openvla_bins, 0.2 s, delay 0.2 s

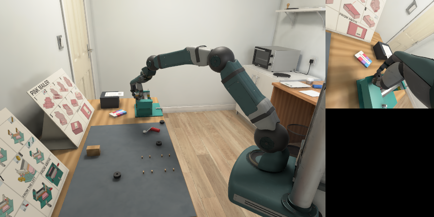R -145 -64 1182, -2 91 42, -77 -28 57, 10, tips 15 30 124, 15 63 125, 7 45 63. Base. Camera 527, 1 -92 -39

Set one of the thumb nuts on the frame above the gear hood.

129 126 128 125 132 130 45 128 124 128 128 131 128 128 128 128 128 128 128
